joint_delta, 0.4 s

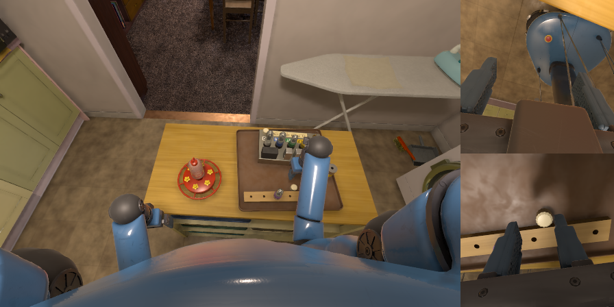R joints 17 -3 118 1 -113 166, 391 -310 100, 2 0 -100, -5 -100 0, 41. L joints 8 -28 141 0 -113 -9, 248 241 117, 0 0 -100, 0 -100 0, 94. Torso joints 786. Base. Camera 97 -7 836, 50 -5 -86, -10 -100 0

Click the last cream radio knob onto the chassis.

R520469504495519498500 L499500500500500501500 B500500500
